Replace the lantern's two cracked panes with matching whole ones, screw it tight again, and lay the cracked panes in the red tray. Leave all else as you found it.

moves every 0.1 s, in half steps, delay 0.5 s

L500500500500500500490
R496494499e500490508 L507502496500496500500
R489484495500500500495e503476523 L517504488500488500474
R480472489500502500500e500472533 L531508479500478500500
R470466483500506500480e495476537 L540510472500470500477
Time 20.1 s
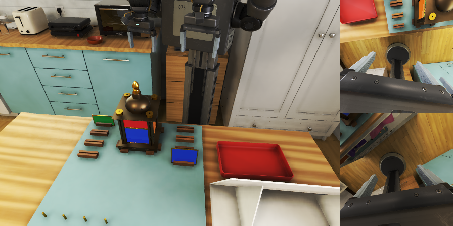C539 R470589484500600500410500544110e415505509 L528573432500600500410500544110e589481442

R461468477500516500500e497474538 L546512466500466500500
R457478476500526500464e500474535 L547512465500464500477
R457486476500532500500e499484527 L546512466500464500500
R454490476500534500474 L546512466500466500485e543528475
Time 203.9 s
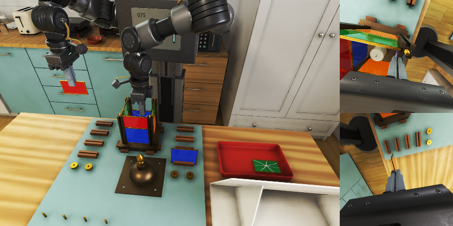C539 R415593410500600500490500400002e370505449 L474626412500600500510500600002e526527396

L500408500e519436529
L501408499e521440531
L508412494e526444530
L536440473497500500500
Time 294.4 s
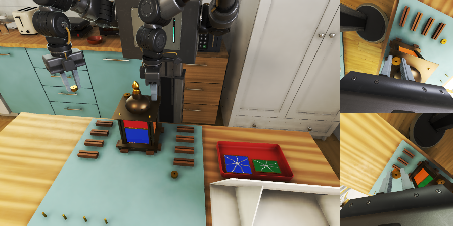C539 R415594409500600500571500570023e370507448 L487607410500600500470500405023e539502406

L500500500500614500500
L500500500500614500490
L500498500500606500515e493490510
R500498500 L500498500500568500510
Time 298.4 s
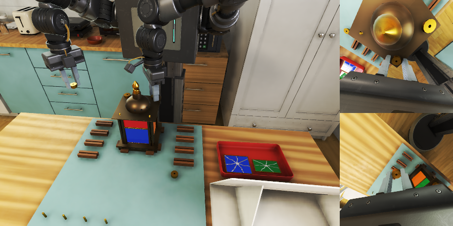C539 R415594409500600500571500570023e370507448 L487607410500600500448500585032e542512399

hold
hold
hold
hold
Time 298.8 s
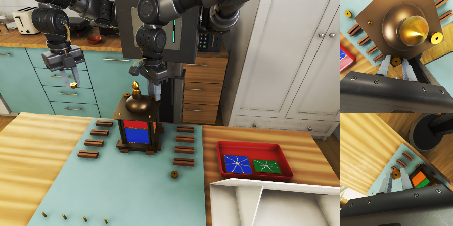C539 R415594409500600500571500570023e370507448 L487607410500600500438500578032e542512399

R500500500500454500500 L500500500500546500500
R500500500500408500500e506492503 L500500500500592500500
R501500501500388500500 L500500500500612500500
R503498500500386500500 L500500500500614500500e496488507
R500498500500386500500 L500500500500614500500
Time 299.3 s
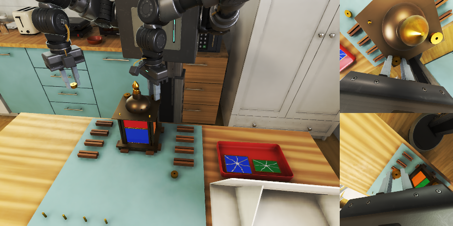C539 R415594409500600500571500570023e370507448 L487607410500600500438500578024e542512399

R499500499500386500500e506488505 L500500500500614500500
R500500500500386500500 L500500500500614500500
R501500499500396500500 L500500500500612500500e496488507
R500498500500434500500 L500500500500612500500
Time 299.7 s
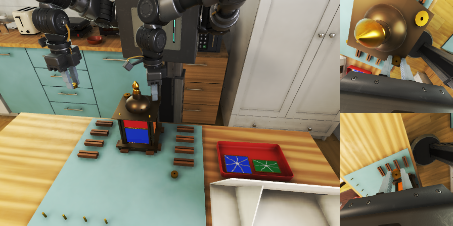C539 R415594410500600500506500600023e371505448 L487607410500600500506500600024e542510400

R500500500500474500500 L500500500500614500500
L500500500500614500500e496488510
L500500500500614500500
R500498500500500500500 L500500500500614500500
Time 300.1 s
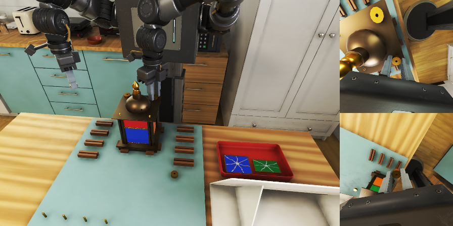C539 R415594409500600500428500569023e372503449 L487607410500600500583500556024e541508401

L500500500500612500500e495488509
L500500500500614500500
L500500500500614500500
L500500500500612500500e495488509
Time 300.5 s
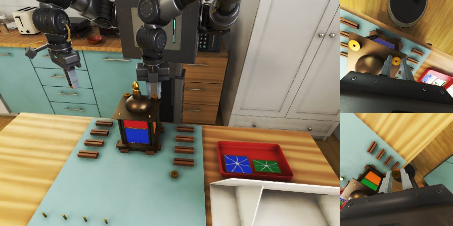C539 R415594410500600500424500565023e372503449 L487607410500600500599500487024e541506403

L500500500500612500500
L500500500500614500500
L500500500500614500500
L500500500500614500500e493488510
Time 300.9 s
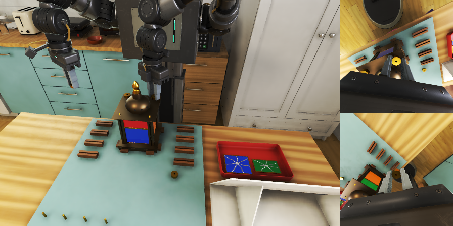C539 R415594409500600500424500565023e372503449 L487607410500600500549500413024e540504404

L500500500500614500500
L500500500500612500500
L500500500500614500500e492490509
L500500500500616500500
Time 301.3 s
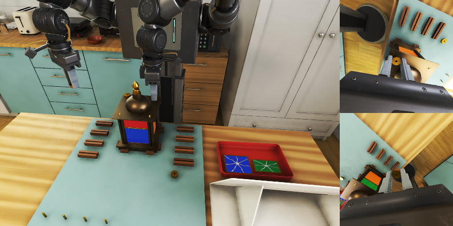C539 R415594409500600500424500565023e372503449 L487607410500600500480500402024e539502406

L500500500500614500500
L500500500500612500500e492490512
L500500500500606500515
L500500500500568500508
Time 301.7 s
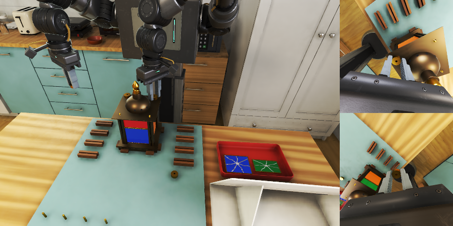C539 R415594409500600500424500565023e372503449 L487607410500600500415500448024e538500407

L500500500500526500500
hold
L500500500500492500500
L500500500500456500500
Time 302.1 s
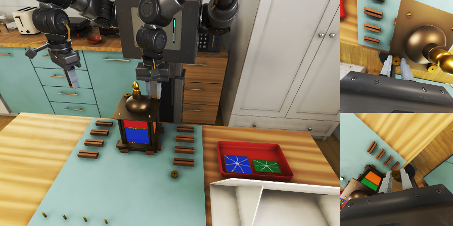C539 R415594409500600500424500565023e372503449 L487607410500600500405500532028e537497409

L500500500500418500500
L501500501500400500500e503506494
L501500501500396500500
L500498500499396499500
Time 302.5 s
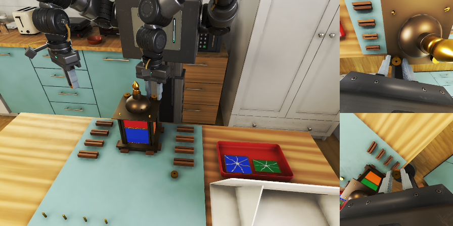C539 R415594409500600500424500565023e372503449 L487607410500600500405500532032e536497409

L500500500500394500500
L500500500500394500500e505508494
L500500500500394500500
L500500500500396500500
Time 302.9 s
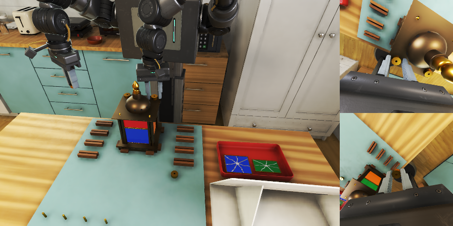C539 R415594409500600500424500565023e372503449 L487607410500600500404500471032e537499408

L501500501500394500500e504508493
L501500501500394500500
L500500500499396499500
L500500500499396499500
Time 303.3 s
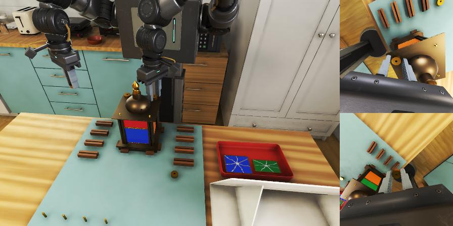C539 R415594409500600500424500565023e372503449 L487607410500600500451500413032e538501406

L500500500500394500500e503506497
L500500500500396500500
L501500501500394500500
L501498501500394500500
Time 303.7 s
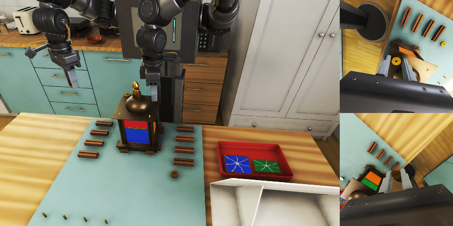C539 R415594409500600500424500565023e372503449 L487607410500600500524500403032e539503405

L500500500500396500500e503506494
L500500500499396499500
L500500500499396499500
L499500501500396500500
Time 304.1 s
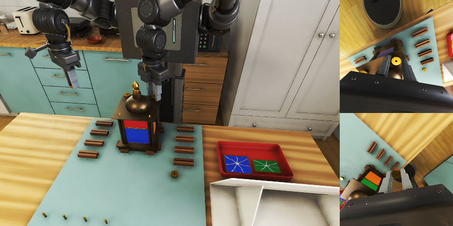C539 R415594409500600500424500565023e372503449 L487607410500600500585500447032e540505403

L500500500500402500500e503508494
L501500499500438500500
L500500500500476500500
hold
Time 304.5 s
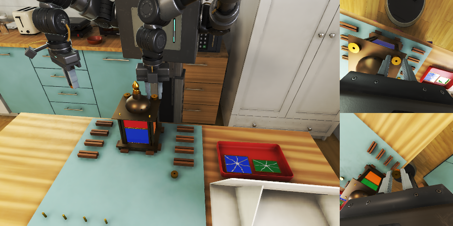C539 R415594409500600500424500565023e372503449 L487607410501600500598500520032e541507402

L499500501500500500483
hold
hold
hold
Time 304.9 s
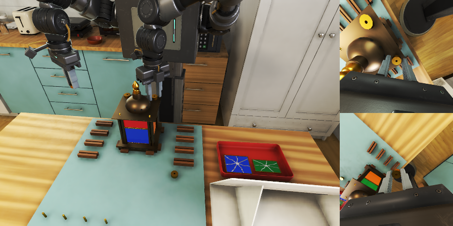C539 R415594409500600500424500565023e372503449 L487607410500600500578500562032e541508401

R500500500
hold
hold
hold
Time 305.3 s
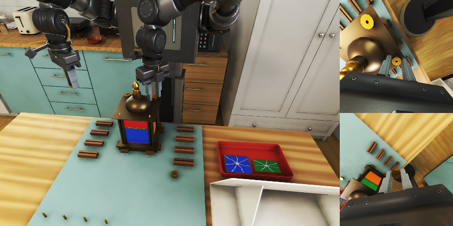C539 R415594409500600500424500565023e372503449 L487607410500600500578500562024e541508401

L501498499500540500500
L501498499500578500500
L501498499500596500500e497488509
L500498500500598500500
L500498500500596500500
L500498500500596500500
L500498500500596500500e497488509
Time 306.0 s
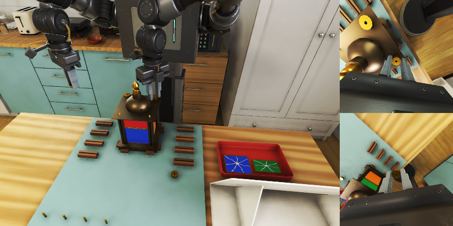C539 R415594409500600500424500565023e372503449 L487607410500600500588499547024e541508401

L500498500500592500500
L500498500501574501500
L500498500501556501500
L500498500500542500500e499492504
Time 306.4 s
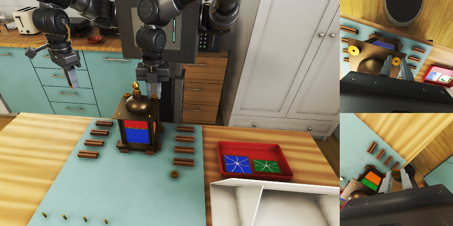C539 R415594409500600500424500565023e372503449 L487607410501600500598499479024e540506403

L500498500500540500500
L500498500500540500500
L500498500500540500500
L500498500500542500500
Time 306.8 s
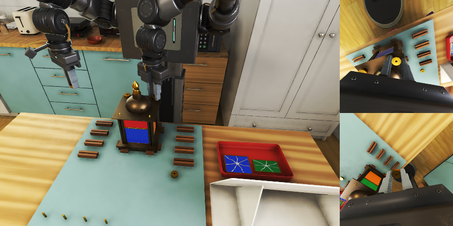C539 R415594409500600500424500565023e372503449 L487607410501600500569499428024e540505404

L500498500501540501500e500492506
L500498500501530501500
L500498500500520500500
L500500500500490500500
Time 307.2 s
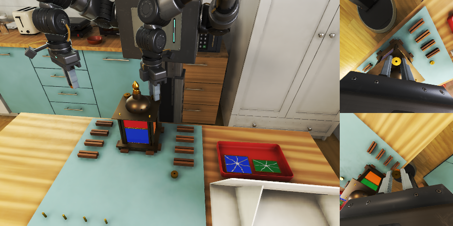C539 R415594409500600500424500565023e372503449 L487607410501600500546499411024e539504404

L501500501500484500500
hold
hold
hold
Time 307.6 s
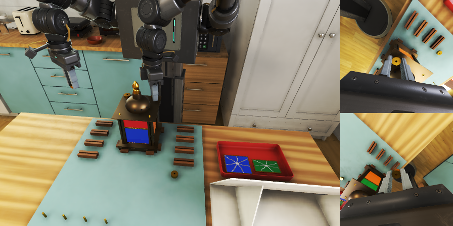C539 R415594409500600500424500565023e372503449 L487607410500600500523500403024e539503405

L501500501500498500514
L501500501500500500508
hold
hold
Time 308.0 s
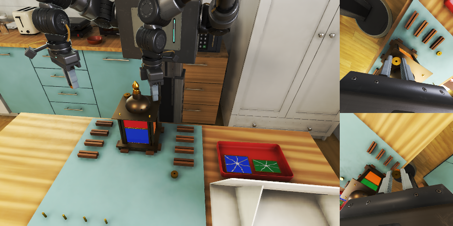C539 R415594409500600500424500565023e372503449 L487607410500600500528500404024e539503405

hold
hold
hold
hold
R514498491500498500500 L500484500
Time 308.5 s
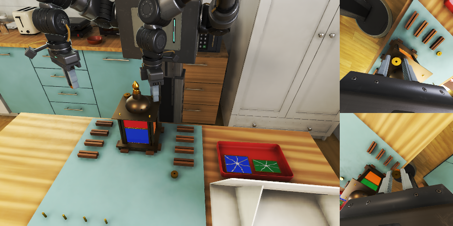C539 R415594409500600500424500565023e372503449 L487607410500600500528500404032e539503405

R531498482500496500500 L503468500500498500500
R550496470500494500500 L523460497500490500500
R567496458500492500500 L548460496500482500500
R578496450500488500500 L573468492500472500500
R586496444500488500500 L587480489500464500500
R587494442500488500500 L584488483500462500500e585492509
R585496445497488500500 L573492478500464500504e572496511
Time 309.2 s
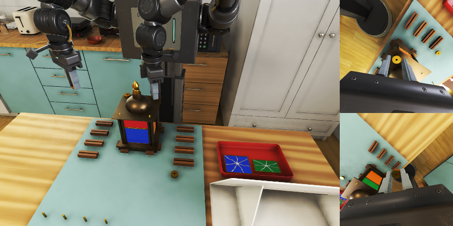C539 R420594406500600500423500563023e377503445 L488602410500600500531500405032e543500407

R581496450497488500500 L556494476500464500500e557502507
R575498455499490499500 L543498475500464500500e544506503
R564508473500492500500 L536498471500462500500
R551518490500494500500 L536500468501460499500
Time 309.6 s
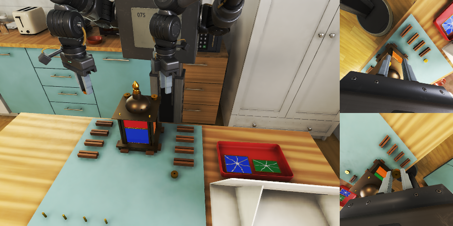C539 R438593395500600501418499557023e394503435 L505597408500600500552500415032e560497408

R535520503 L536500465501460499500
R520516508499500499500 L533502465499462499500
R510510507 L529502469499466499500
R504504504 L523500475499474499500
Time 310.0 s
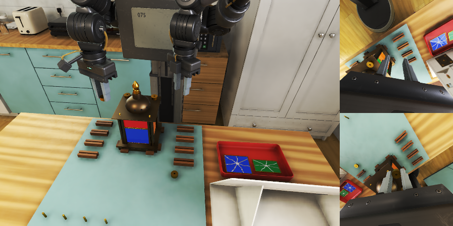C539 R453593386499600500414499551023e410505428 L515596402499600500573500431036e571498409

R501502501 L514500485500484500500
L505500494
hold
R499500501
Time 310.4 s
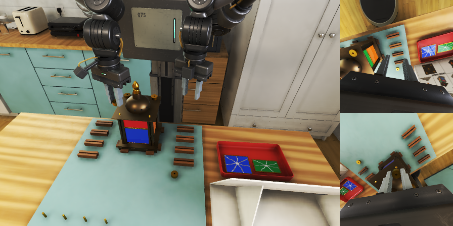C539 R459597386500600500413500550023e414507426 L522597395500600500589500454036e577500409

hold
hold
hold
R500510503
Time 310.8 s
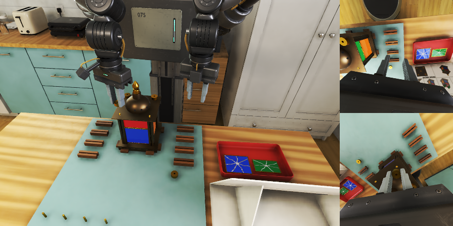C539 R459597386500600500413500550023e414507426 L524597393500600500592500460036e579501409

R500522503
R500530503
R499532501
R499526501
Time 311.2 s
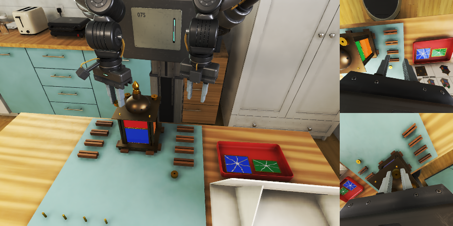C539 R459597387500600500413500550023e414507426 L524597393500600500592500460036e579501409

R500520503
R501514501
R500508500
R500504500
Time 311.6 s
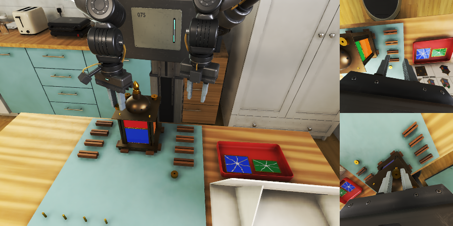C539 R459604387500600500413500550023e413510424 L524597393500600500592500460036e579501409

hold
hold
R500504500500544500500 L492508485500496500500
R501504499500590500500 L486514468500492500500
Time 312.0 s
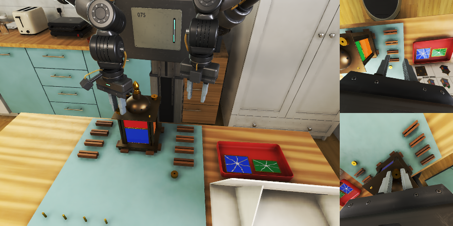C539 R459606387500600500413500550023e413512423 L524597393500600500592500460036e579501409

R500504497501612499500 L477524448500488500500e465518478
R500504497501614499500 L471532432500486500500e455524472
R499506499500612500500 L465538420500482500500e447534466
R499506499500612500500e497514494 L462542415500480500500e444544463
R499506499500612500500e501502499 L462546415499480501500e446562458
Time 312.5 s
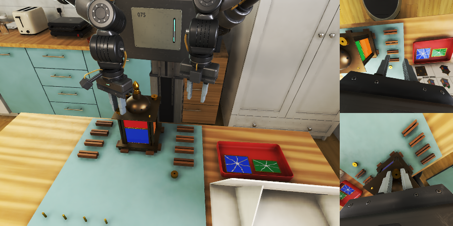C539 R459606387500600499432500573023e412514422 L523598390500600500593500463036e577502407

R501502499500614500500 L464554416497478500500e448568459
R501500499500612500500e500498500 L468564426497478500500
R501500499499610499500 L473574436500480500500
R500500497497612500500e503494503 L476582450e458578472
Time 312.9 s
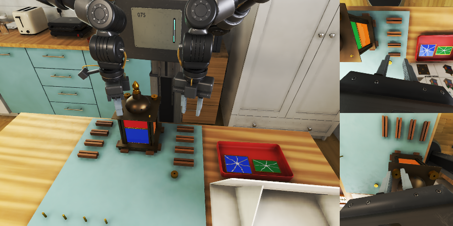C539 R459606387500600500496500600023e411518421 L517604377500600501596500473036e566509401

R500500497500614500500 L483588462e471584475
R500500497500612500500e501498501 L491588478
R500500497499612501500e500498500 L495582487497500500500
R499500499499612501500e500500500 L498562496
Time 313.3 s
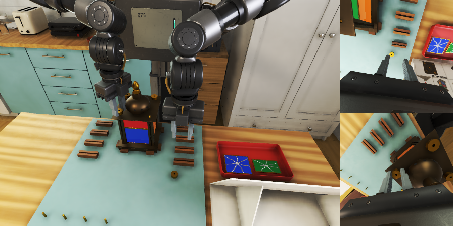C539 R459607387500600500570500571023e411519421 L510616361500600500599500487036e555523393

R499500499499614501500e500500500 L499540499
R499500499500612500500e501498501 L500522500
R499500499500612500500e501494501 L500510500
R497500500499612501500 L500506500
